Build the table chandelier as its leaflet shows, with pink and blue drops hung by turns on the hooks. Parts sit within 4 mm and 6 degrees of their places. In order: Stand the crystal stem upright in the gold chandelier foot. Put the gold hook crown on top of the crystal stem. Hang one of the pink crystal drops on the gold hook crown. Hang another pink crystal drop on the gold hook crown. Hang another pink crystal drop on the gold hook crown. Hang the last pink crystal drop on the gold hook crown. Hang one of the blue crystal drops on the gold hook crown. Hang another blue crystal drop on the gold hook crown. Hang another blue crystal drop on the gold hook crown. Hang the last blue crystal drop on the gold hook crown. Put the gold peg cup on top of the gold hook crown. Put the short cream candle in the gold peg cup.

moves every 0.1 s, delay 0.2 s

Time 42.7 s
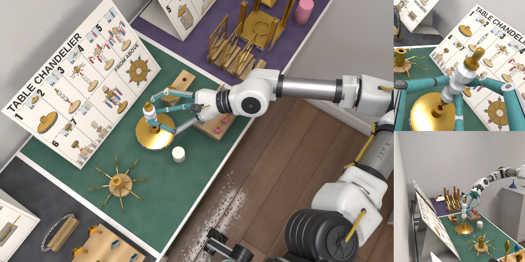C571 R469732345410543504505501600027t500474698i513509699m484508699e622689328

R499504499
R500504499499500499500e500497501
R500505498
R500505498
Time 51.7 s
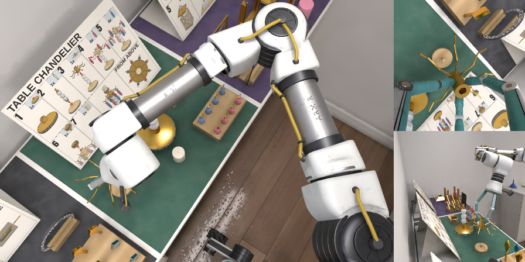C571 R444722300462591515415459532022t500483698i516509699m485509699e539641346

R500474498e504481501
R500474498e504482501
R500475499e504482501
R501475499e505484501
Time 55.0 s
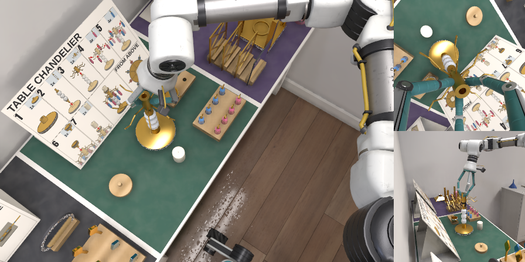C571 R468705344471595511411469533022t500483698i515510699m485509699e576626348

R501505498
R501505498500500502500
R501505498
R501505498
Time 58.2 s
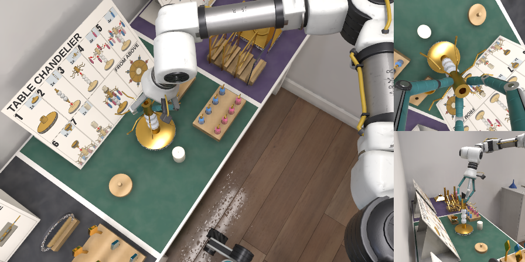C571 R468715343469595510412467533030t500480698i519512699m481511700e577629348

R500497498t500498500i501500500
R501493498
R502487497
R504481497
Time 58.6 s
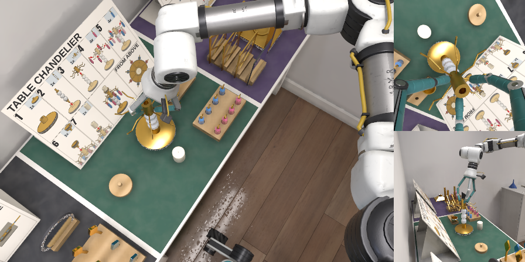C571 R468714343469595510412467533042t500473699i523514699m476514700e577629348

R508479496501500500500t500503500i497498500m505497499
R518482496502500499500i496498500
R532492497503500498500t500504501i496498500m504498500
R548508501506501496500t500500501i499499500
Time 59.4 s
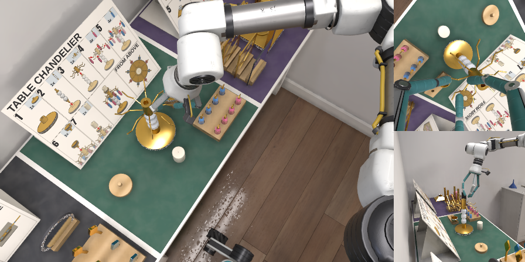C571 R490714344475594521410469531023t500480699i515509698m486508698e594627344

R552549492504502491500m498501500
R547553489501502493500
R538551487501501497500
R525542489504500501500
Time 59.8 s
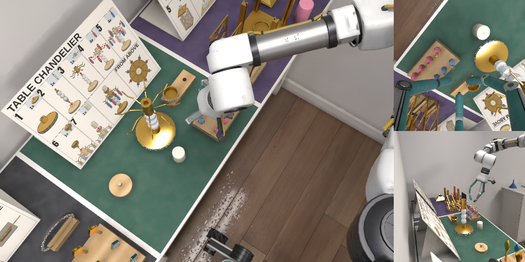C571 R508729344484594529408475531029t500479700i518510699m482511700e601629342

R513529492506500503500
R505515494
hold
hold
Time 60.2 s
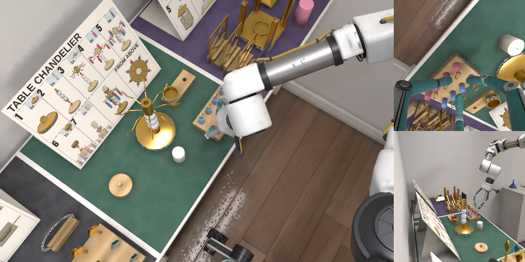C571 R517744341483593533409473530030t500479700i518510699m481511699e601631341

hold
R500509499500499500500
R499520500
R499528501
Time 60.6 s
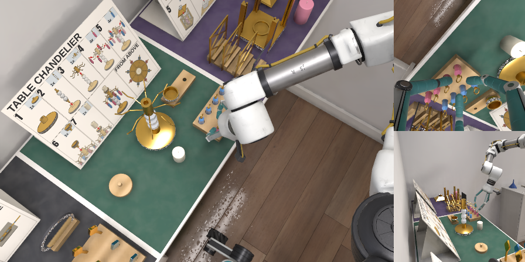C571 R517746341483593534409472530030t500479700i518510699m481511699e601632341

R499527502t500503500i498499500m502499500e487507504
R500521501t500506500i496498500m504498500
R500514500t500506500m504498500
R500507499t500506500i496498500m504498500
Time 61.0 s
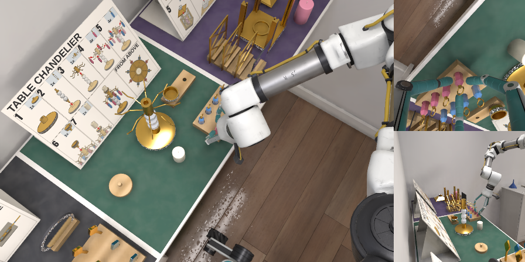C571 R516756342483593533409472530022t500483700i515509699m484509699e596635343

R500503499t500506500i497498500m504498500
Rt500506500i497498500m504498500
Rt500502499i498499499m502498499
Rt500505497i493496497m508495497
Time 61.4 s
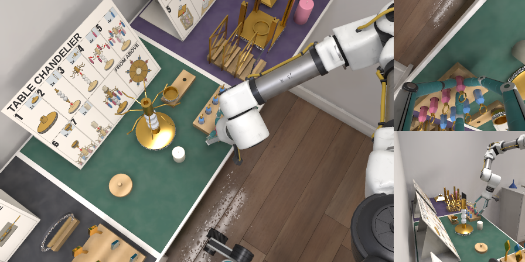C571 R516757342483593534409472530016t500489700i513508700m487508700e595636343

Rt500509496i488493495m513492495
Rt500511496i487492495m514492494
R500498498t500507498i491495497m509495496
R500492498
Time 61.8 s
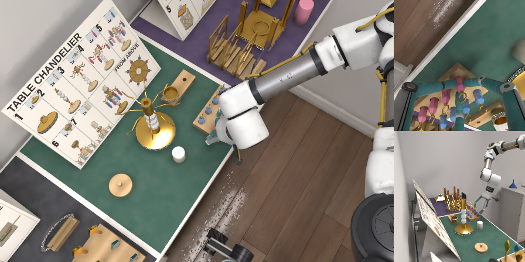C571 R516757342483593533409472530013t500489699i512507699m488507699e594636343

R500485498500500501500
R500474499m509495497
R500466498500500500500
R495461495497499498500
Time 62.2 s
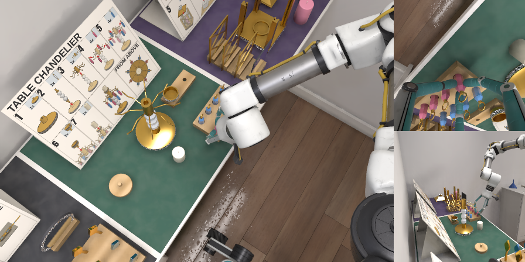C571 R516753342482593533409472530013t500489699i512508699m488507699e597634343

R488459490494498495500
R475457481491497493500
R462455473491496493500i491493497m510495497
R451459469494495496500t500508497i490492496m512494496
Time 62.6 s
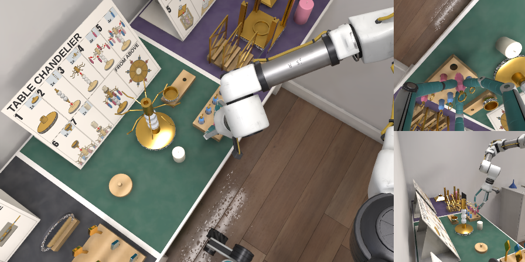C571 R512739338486595527407478529013t500489699i512508699m488507699e598631342

R448465471498494499500t500509497i488492495m513494495e452499512
R453478480502495502500t500507498i491494497m509496497e459501509
R463489491504497504500e471502505
R478496498503498504500e487503501
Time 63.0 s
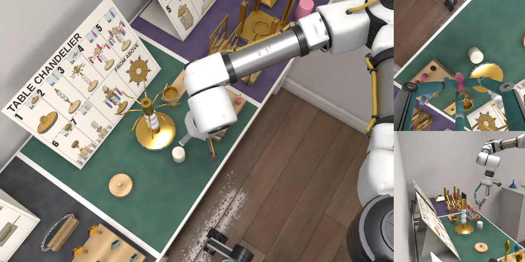C571 R493726328486596523405481523013t500489699i512507699m488507699e582631347

Re499500500
hold
hold
R500499498
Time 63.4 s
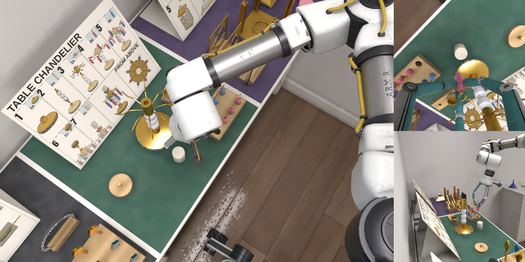C571 R489726329483596524405478522013t500489699i512507699m488507699e578632347

hold
R499500501502497502500
R498501503504495504500
R496502505
R493502505
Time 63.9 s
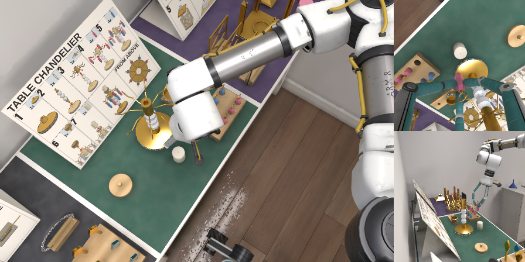C571 R488727330480594526405475518013t500489699i512507699m488507699e579632347

R490503505
R489505505
R491506504
R493506503
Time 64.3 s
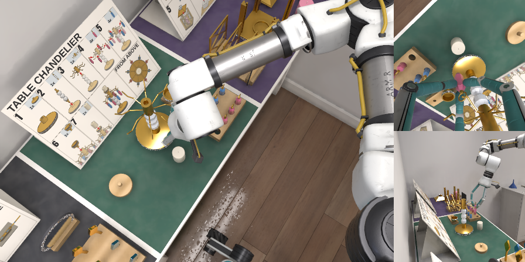C571 R484728332479594527405474517013t500489699i512507699m488507699e577632347

R496505501
R498505500
hold
R500501499
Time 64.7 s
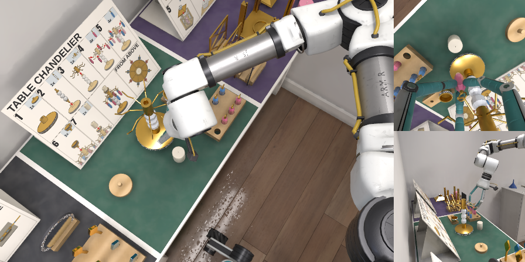C571 R483730333479594527405474517013t500489699i512507699m488507699e575633348

hold
hold
hold
R500499499499499500500
R499499499497499500500t500505499i493496497m506497498
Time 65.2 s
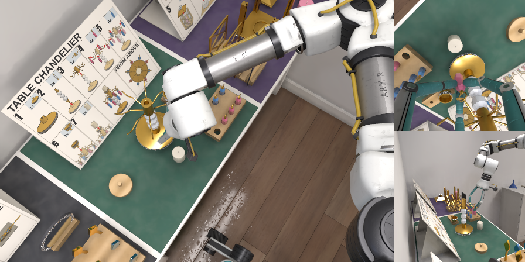C571 R483731333479594527405474517013t500489699i512507699m488507699e575634348

Rt500502499i497499499m502499499
Rt500499500i501500500m499500500
Ri501500500m499500500
Rt500498500i502501500m499501500
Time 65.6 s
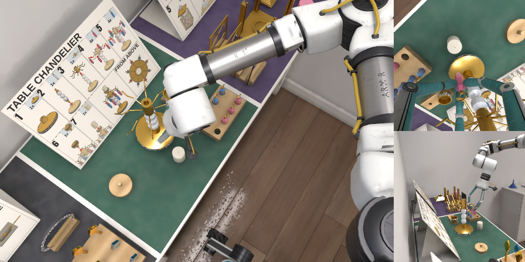C571 R483731333479595524405474517016t500488699i513508699m487508699e576633348

Rt500498500i502501500m498501500
Rt500493500i504502500m496503500
Rm497502500
hold
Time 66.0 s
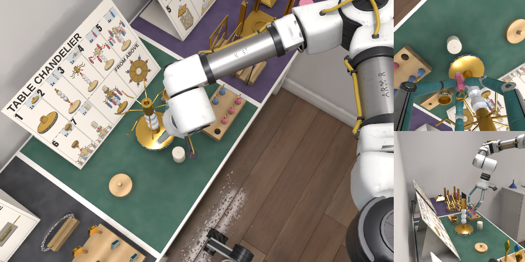C571 R483731333479595524405474517022t500484699i516509699m484510699e576633348

hold
Rt500499500
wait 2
R501494498
R503488497
R504479496
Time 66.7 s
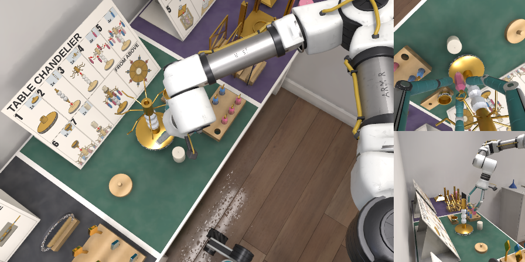C571 R483731333479595524405474517028t500479699i518510699m483511699e576633348

R505473495
R506466495
R508463496t500499500i501500500m499500500
R515470499499500498500
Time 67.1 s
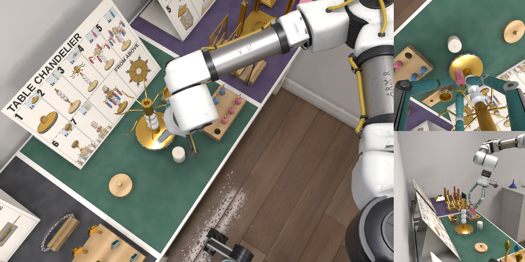C571 R484724333478595524405474517028t500479699i518510699m483511699e579631347

R525482505498500496500
R538503514498500496500
R549520521498500496500
R555534524501500496500
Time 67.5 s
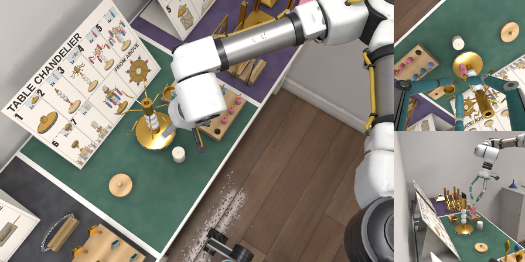C571 R490715333481595523404477517030t500479699i519510699m482511699e588628346

R555541524503500497500
R551546522506500499500
R546548520507500500500
R535544515
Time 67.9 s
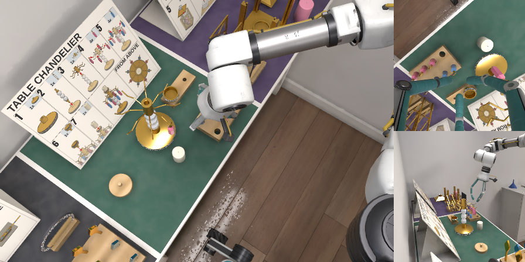C571 R512730344485596525403480517030t500479699i519510699m482511699e604628340

R523536511
R511522506
R505510501501500499500
hold
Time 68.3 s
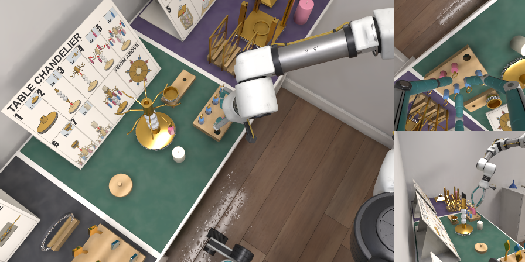C571 R522744349484595529403479516030t500478699i519510699m482511699e608628338

hold
hold
R499509499500499500500
R499520500
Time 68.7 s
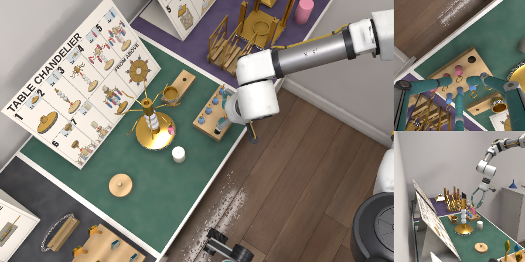C571 R522744349485594529403480516030t500478699i519510699m482511699e608628339

R499528501
R499528501t500503500i498499500m502499500
R500522500t500505500i496498500m504498500
R500514499t500505500i496498500m504498500
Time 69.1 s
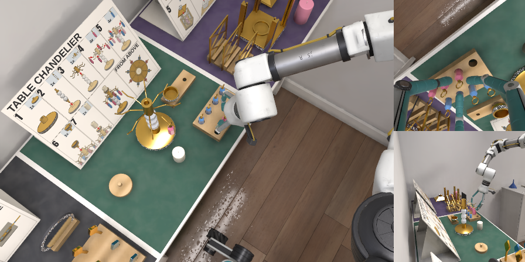C571 R522752350485595529403480515030t500479699i519510699m482511699e603631340

R500507499t500505500i496498500m504498500
R500503499t500505500i496498500m504498500
Rt500505500i496498500m504498500
Rt500500501i496498500m500499500
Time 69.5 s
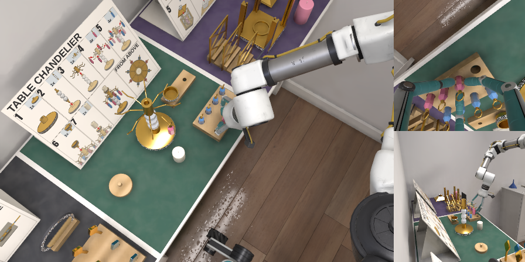C571 R522757350485595529403480515016t500486699i513508699m487508699e601633341

Rt500503499i496497498m505497498
Rt500508497i491494496m510494496
Rt500512495i488492494m515492494
R500498499
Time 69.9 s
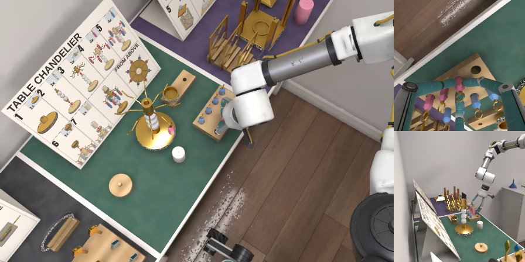C571 R522757350485595529403480515013t500488700i511507699m488507699e601633341

R500492499t500510496i487492495m513492495
R500484499t500509497
R500473498
R500465499500501501500
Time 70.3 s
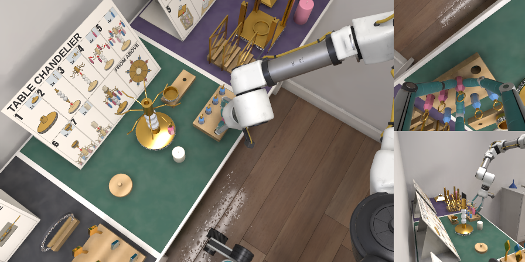C571 R521755350485595529403480515012t500489699i511507699m489507699e602632341

R494456502497508502500
R486449508495516503500
R472450516492525504500
R462455524490531505500e480498510
